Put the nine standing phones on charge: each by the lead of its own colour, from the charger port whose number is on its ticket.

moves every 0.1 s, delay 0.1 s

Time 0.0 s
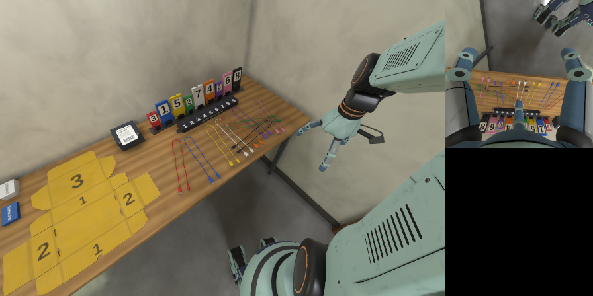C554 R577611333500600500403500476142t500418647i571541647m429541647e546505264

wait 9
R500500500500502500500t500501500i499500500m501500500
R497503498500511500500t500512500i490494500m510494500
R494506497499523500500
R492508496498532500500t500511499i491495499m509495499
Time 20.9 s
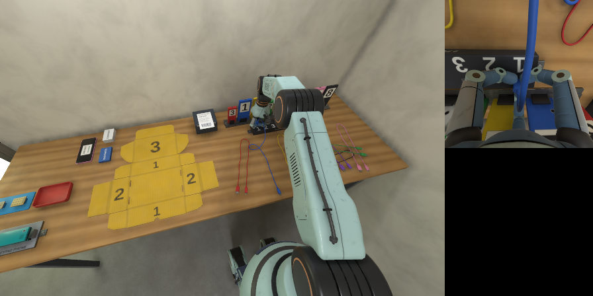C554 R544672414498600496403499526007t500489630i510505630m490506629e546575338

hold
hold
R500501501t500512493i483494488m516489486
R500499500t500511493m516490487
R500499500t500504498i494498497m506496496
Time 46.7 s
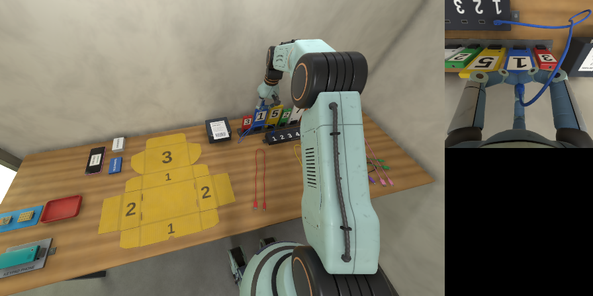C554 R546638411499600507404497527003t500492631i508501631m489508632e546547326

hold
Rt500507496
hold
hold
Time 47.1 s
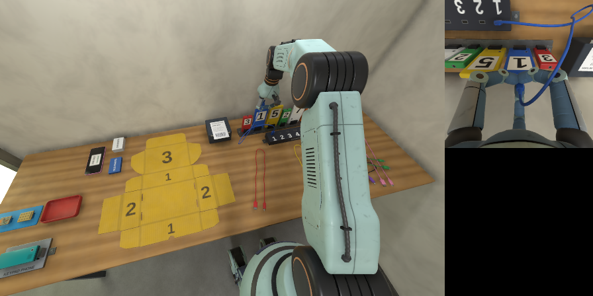C554 R546638411499600507404497527003t500492631i508501631m489508632e546547326

Ri489497493
hold
hold
Rm511492492
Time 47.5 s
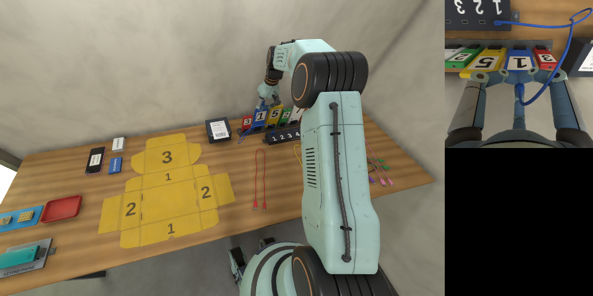C554 R546638411499600507404497527003t500492632i508501631m489508632e546547326

hold
hold
hold
hold
hold
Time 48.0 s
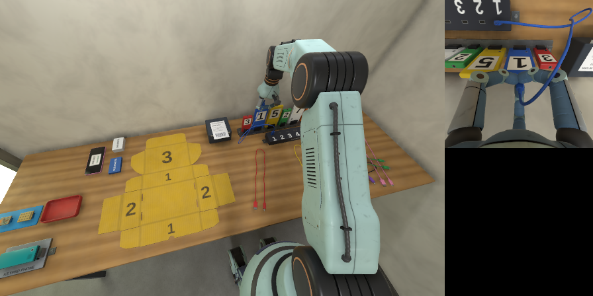C554 R546638411499600507404497527003t500492632i508501631m489508632e546547326

hold
hold
hold
hold
hold
hold
hold
hold
hold
Rt500507495
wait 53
R499501501498500499500
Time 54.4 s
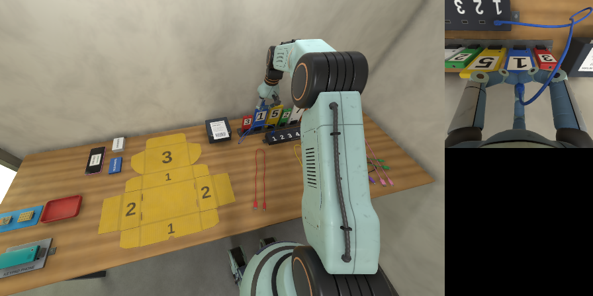C554 R546638412499600507404497527003t500492632i508501631m489508632e546547326

R499503503497500499500
R500504503497499499500
R501503501498499500500
R500502501499500500500t500508494i487497491m512491491
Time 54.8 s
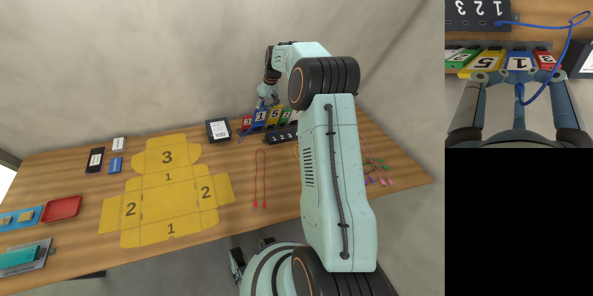C554 R546639412500600503404499527003t500492632i508501631m489508632e546551328

Rt500509494i486496490m514491490
Rt500511492i484495488m515490488
hold
hold
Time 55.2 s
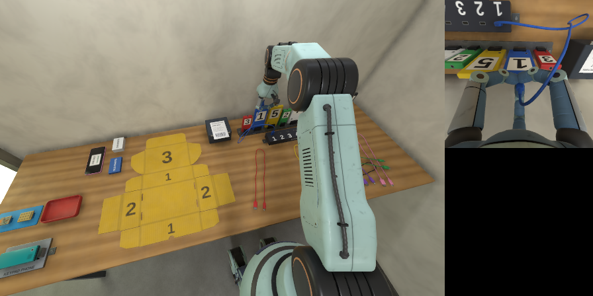C554 R546639412500600503404499527003t500493631i508500631m489508632e546551328

hold
R500500500
R500499500
R500499501t500509494i486496490m513491490
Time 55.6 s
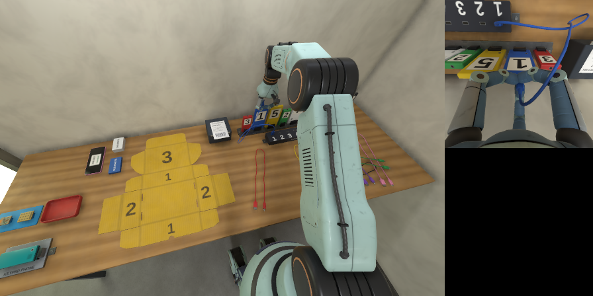C554 R546639412500600503404499527003t500493632i508500631m489508632e546551328

Rt500507495i488497493m511492492
R500500501t500508495i488497492
R500501502t500509494i486496490m513491490
Rt500510493i485495489m514490489
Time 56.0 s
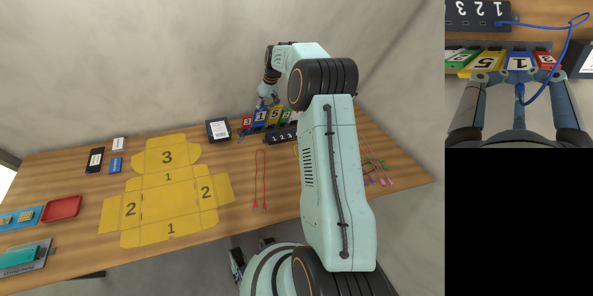C554 R546639412500600503404499527003t500493632i508500631m490508632e546551328

R500501502t500511492i484495488m515489488
R500502502
R500503501
hold
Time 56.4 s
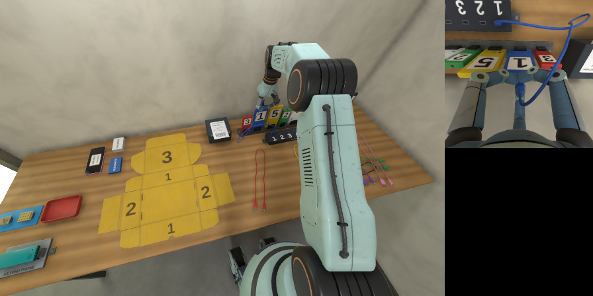C554 R546639413500600503404499527002t500493632i508499631m491508632e546552329

hold
hold
hold
hold
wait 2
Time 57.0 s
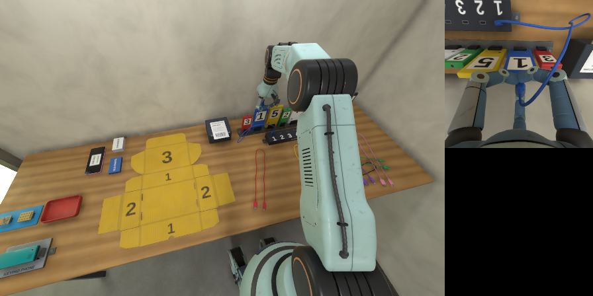C554 R546639413500600503404499527002t500493632i509499631m491508632e546552329

hold
hold
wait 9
R500500500
R500498500500501500500
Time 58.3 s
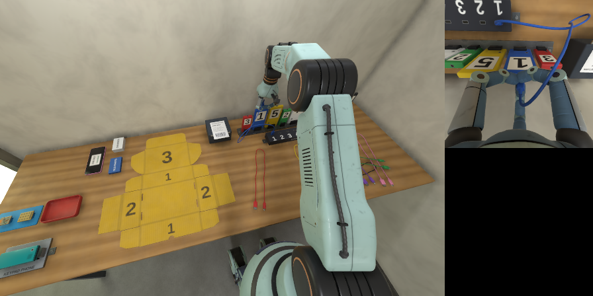C554 R546639413500600503404499527002t500493632i509499631m491508632e546552328

R500497500502504499500t500509494i485497490m512490490
R500498499505506498500t500507495i487498493m510491492
R500499499506507498500t500508495i487498492
R500500500505507499500
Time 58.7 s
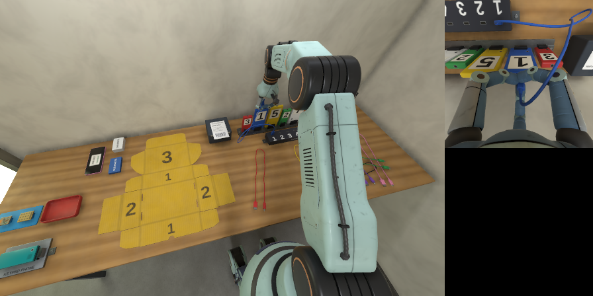C554 R546638413502600507406499533002t500493632i509500631m491509632e545548326

hold
R500500500501501500500
hold
hold
